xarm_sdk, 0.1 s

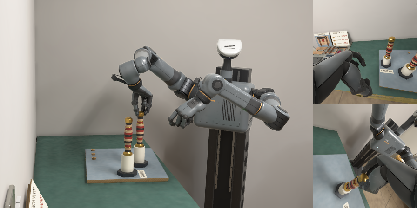R 520 -258 267, 0 -1 -100, -96 28 -1, 23, tips 16 26 124, 25 66 125, 6 66 125, -13 40 62. L 634 -22 258, -28 -33 -90, -89 44 11, 25, tips 18 -18 108, 26 -74 109, 6 -44 75, -13 -40 66. Camera 2174 550 648, -90 -40 -18, -41 91 4
right.set_servo_cartesian([519.8, -257.7, 266.5, -179.7, -0.3, -106.2])
right.set_gripper_position(208)
right.move_thumb(15.8, 26.2, 123.6)
right.move_index(25.2, 66.1, 124.8)
right.move_middle(5.6, 66.3, 124.5)
right.move_ring(-13.2, 40.0, 62.0)
left.set_servo_cartesian([634.3, -22.2, 258.2, 172.8, -24.6, -113.5])
left.set_gripper_position(218)
left.move_thumb(17.6, -18.0, 108.0)
left.move_index(26.5, -74.3, 109.3)
left.move_middle(5.6, -43.8, 74.7)
left.move_ring(-13.1, -40.2, 66.4)

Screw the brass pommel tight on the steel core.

right.set_servo_cartesian([518.5, -258.2, 265.3, -179.7, -0.3, -133.8])
right.set_gripper_position(73)
right.move_thumb(21.3, 62.8, 108.6)
right.move_index(23.3, 46.1, 118.3)
right.move_middle(5.6, 48.8, 117.0)
right.move_ring(-13.2, 40.0, 59.0)
left.set_servo_cartesian([633.8, -22.7, 258.3, 172.7, -24.6, -113.6])
left.move_thumb(17.4, -17.7, 108.0)
left.move_index(26.7, -74.5, 109.4)
left.move_middle(5.6, -43.9, 74.8)
left.move_ring(-13.3, -40.1, 66.2)
